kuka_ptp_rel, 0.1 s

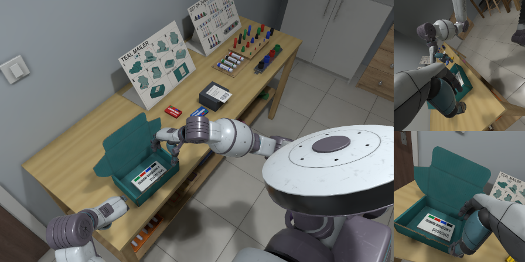R joints 52 30 -31 128 22 -96 54, 644 -102 918, 3 18 -98, 99 -11 1, 83, tips 21 6 153, 30 109 154, 6 110 154. L joints 48 41 -8 123 79 -92 -59, 593 216 971, 35 -4 -94, 10 99 0, 30, tips 21 -33 153, 30 -83 154, 5 -83 154. Torso joints 453. Base. Camera 155 358 1920, 36 -50 -79, -80 -61 2

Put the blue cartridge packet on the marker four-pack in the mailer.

R: PTP_REL {A1 -1.26, A2 2.90, A3 2.25, A4 0.59, A5 2.15, A6 1.05, A7 -0.80}
R: GRIP(82.5)
